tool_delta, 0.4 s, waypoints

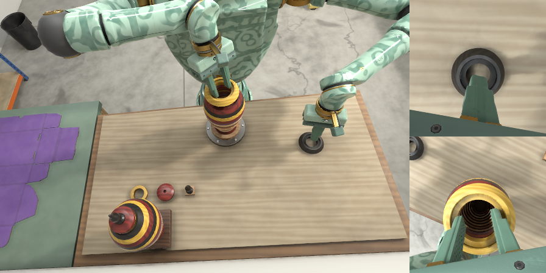R -16 561 415, 18 95 -25, -79 -1 -62, 35. L 277 763 347, -4 98 -20, -98 1 21, 0. Base. Camera 1679, -10 90 43, 99 11 0

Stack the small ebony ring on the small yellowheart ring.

R501496504501500500502 L500501500 B500500500
